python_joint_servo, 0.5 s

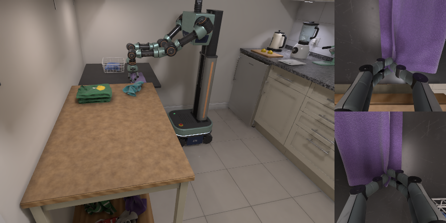R joints 41 -9 50 -3 -91 6, 620 -131 -12, 0 7 -100, 100 0 0, 0, tips 0 -12 144, 12 1 146, -12 2 146. L joints 48 -13 37 -4 -86 5, 631 93 -12, -1 -7 -100, -100 8 1, 0, tips 0 8 144, 12 -2 147, -12 -2 146. Torso joints 691. Base. Camera 808 1736 632, -26 -83 -50, -96 27 5
right.servo_j([0.724, -0.165, 0.872, -0.053, -1.591, 0.112])
right.gripper.move(0.000)
right.move_thumb(0.000, -0.012, 0.144)
right.move_index(0.012, 0.001, 0.146)
right.move_middle(-0.012, 0.002, 0.146)
left.servo_j([0.843, -0.220, 0.649, -0.078, -1.501, 0.094])
left.gripper.move(0.000)
left.move_thumb(0.000, 0.008, 0.144)
left.move_index(0.012, -0.002, 0.147)
left.move_middle(-0.012, -0.002, 0.146)
torso.move(0.691)
base.move(0.000, 0.000, 0.000)

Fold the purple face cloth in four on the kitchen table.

right.servo_j([0.710, -0.166, 0.900, -0.056, -1.586, 0.109])
right.move_thumb(0.000, -0.002, 0.139)
right.move_index(0.012, -0.001, 0.142)
right.move_middle(-0.012, -0.001, 0.142)
left.servo_j([0.829, -0.222, 0.676, -0.086, -1.490, 0.092])
left.move_thumb(0.000, 0.000, 0.139)
left.move_index(0.012, 0.002, 0.141)
left.move_middle(-0.012, 0.001, 0.142)
